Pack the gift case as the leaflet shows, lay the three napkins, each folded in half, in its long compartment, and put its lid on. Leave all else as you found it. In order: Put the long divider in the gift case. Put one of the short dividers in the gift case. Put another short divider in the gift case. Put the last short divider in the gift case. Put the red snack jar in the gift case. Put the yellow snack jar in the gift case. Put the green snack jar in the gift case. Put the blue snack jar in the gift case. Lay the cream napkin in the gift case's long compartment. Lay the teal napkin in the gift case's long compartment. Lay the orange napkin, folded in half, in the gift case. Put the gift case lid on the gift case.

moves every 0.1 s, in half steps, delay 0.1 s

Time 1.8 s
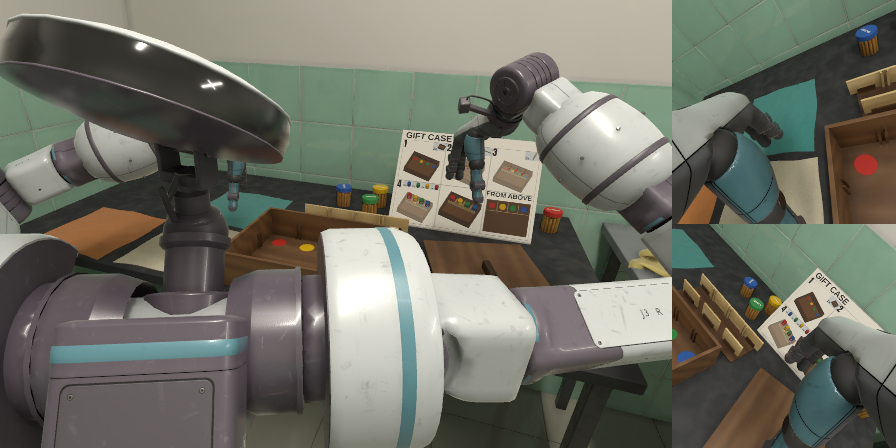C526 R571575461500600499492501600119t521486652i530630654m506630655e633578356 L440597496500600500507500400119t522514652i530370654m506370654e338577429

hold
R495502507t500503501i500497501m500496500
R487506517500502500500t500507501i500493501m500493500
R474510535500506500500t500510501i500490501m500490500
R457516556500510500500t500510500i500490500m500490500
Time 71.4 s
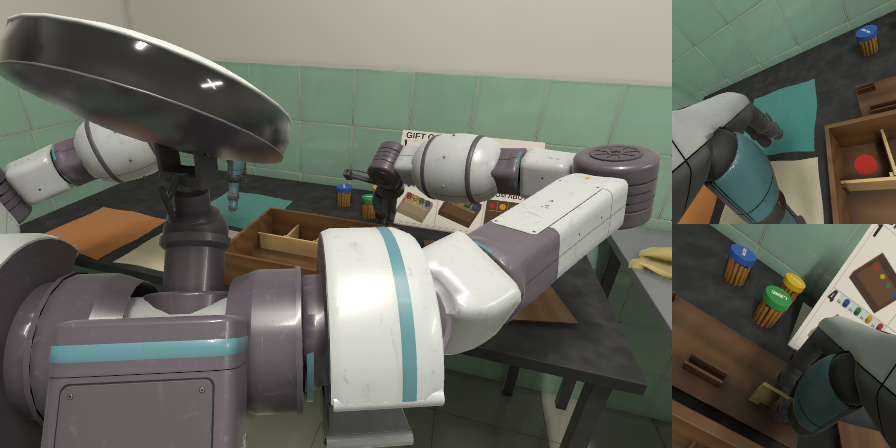C526 R537627510500600500531500595000t522548652i531567654m506567654e612555406 L440597496500600500507500400119t522514652i530370654m506370654e338576429

hold
R500498500
R500494500
R500488498
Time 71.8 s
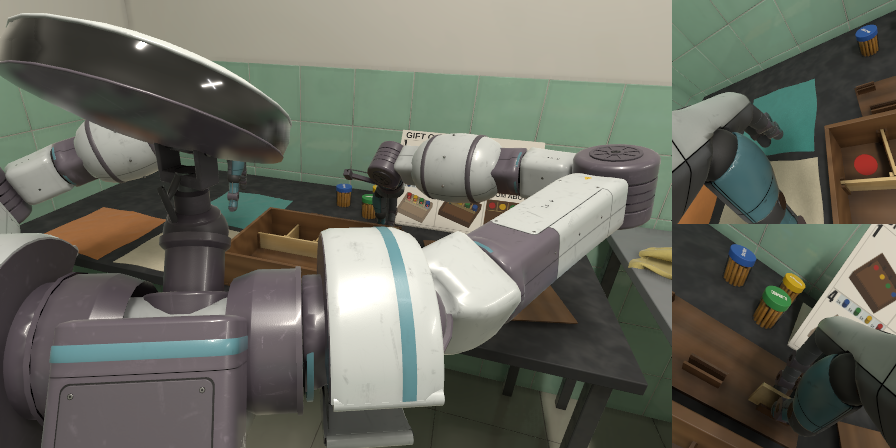C526 R537627510500600500531500595000t522547653i531566654m505567654e612555406 L440597496500600500507500400119t522514652i530370654m506370654e338576429

R500480498
R500472498
R500466498500498500500
R500456498500496500500
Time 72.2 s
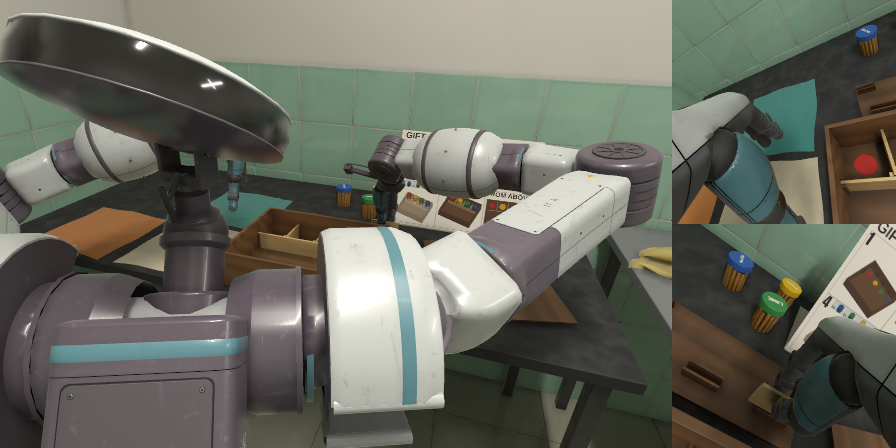C526 R537623510500600500531500595000t522547653i531566654m505567654e612554405 L440597496500600500507500400119t522514652i530370654m506370654e338576429

R500444498500492500500
R497436496500490500500e506488487
R497440492500486500500e506492487
R490454490500480500500e507492484
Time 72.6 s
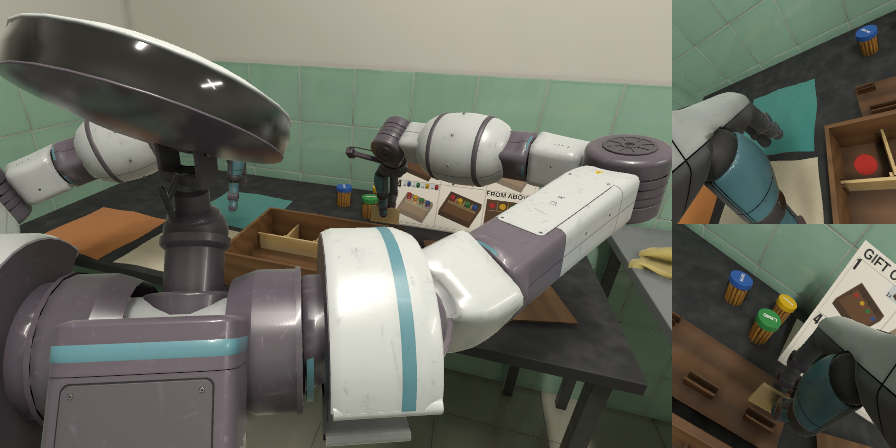C526 R536611509500600500525500597000t522547653i531566654m505567654e613551403 L440597496500600500507500400119t522514652i530370654m506370654e338577429

R486470488500474500500e509498484
R481484485500468498500e510506486
R479492484498464500500
R479496484498464500500
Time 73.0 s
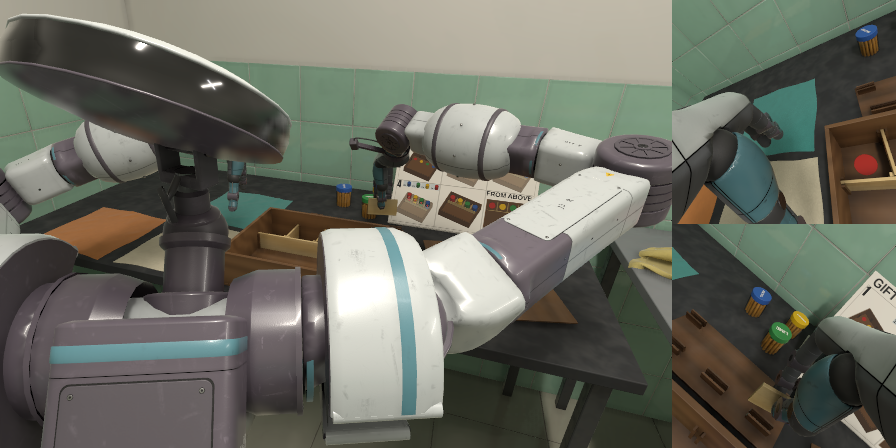C526 R533606507501600500506500600000t522547653i531566654m505567654e615550400 L440597496500600500507500400119t522514652i530370654m506370654e338577429

R479496484500464500500
R478496482500462500500
R478496482500462502500
R478496482498464502500
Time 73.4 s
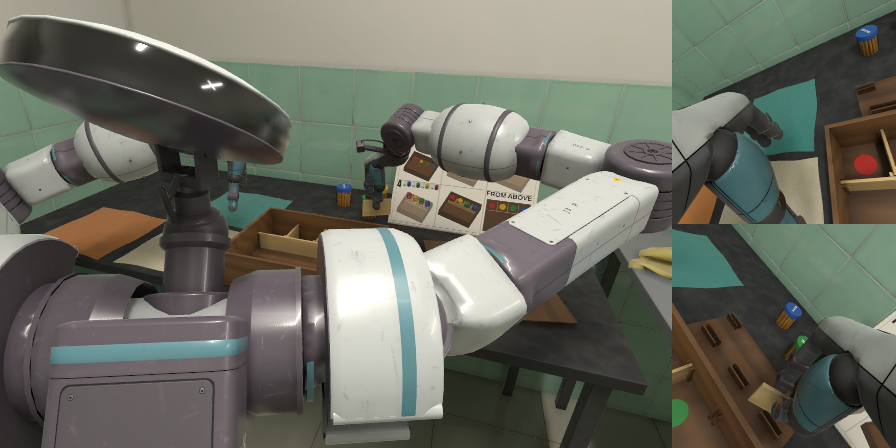C526 R528605503501600500479500598000t522547653i531566654m505567654e617551397 L440597496500600500507500400119t522514652i530370654m506370654e338577429

R478496482498464500500
R476496482500462500500
R476496482500462500500e504514499
R479496484498464502500e502514502
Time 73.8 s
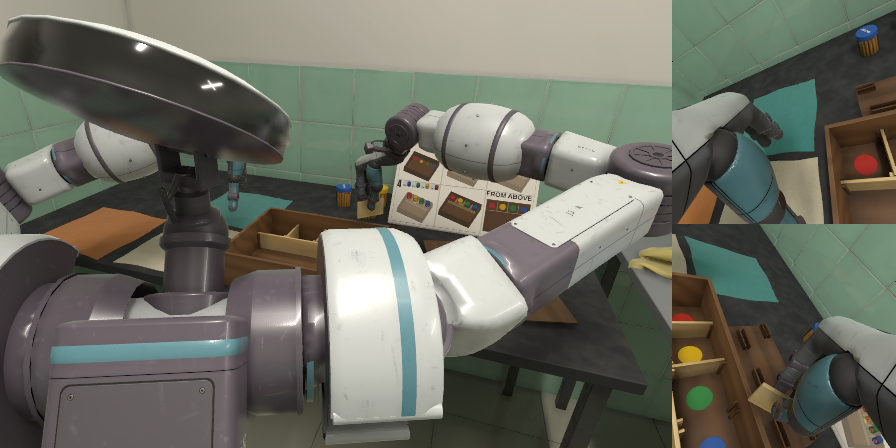C526 R524604499501600501454500589000t522547653i531566654m505567654e618552396 L440597496500600500507500400119t522514652i530370654m506370654e338577429

R479496484498464500500
R479496484498464500500
R476496482500464500500
R478502480500464502500
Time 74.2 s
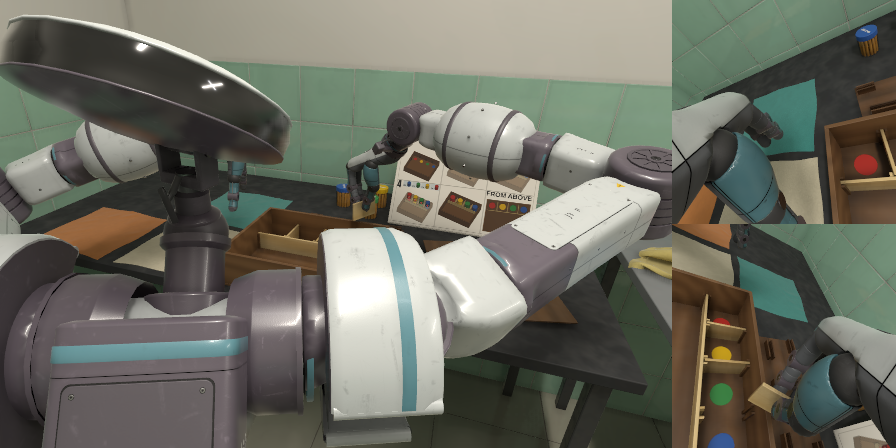C526 R519603496501600500433500574000t522547653i531566654m505567654e618554396 L440597496500600500507500400119t522514652i530370654m506370654e338577429

R480506477500462500500
R481508475498462500500
R481508475498464500500
R481510475498464500500
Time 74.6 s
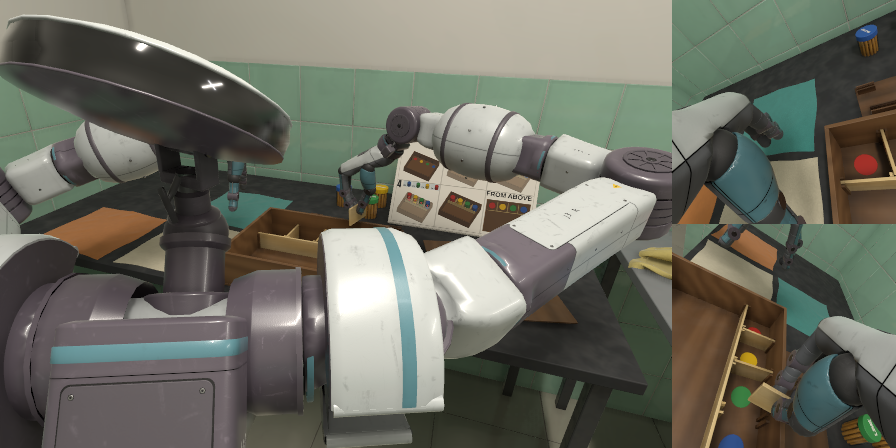C526 R515604491500600500416500554000t522547653i531566654m505567654e617555398 L440597496500600500507500400119t522514652i530370654m506370654e338577429

R484510477498466500500m502487493
R487516482498472500500
R492520487498482500500
R495526493500490500500e499516506
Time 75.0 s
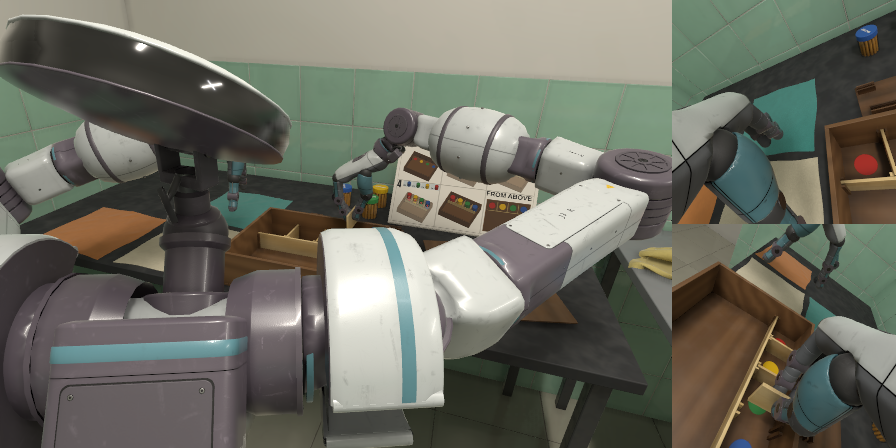C526 R512607487500600500406500535000t522547653i531566654m507567654e616556400 L440597496500600500507500400119t522514652i530370654m506370654e338577429

R497528496
R500524500
R500516500
hold
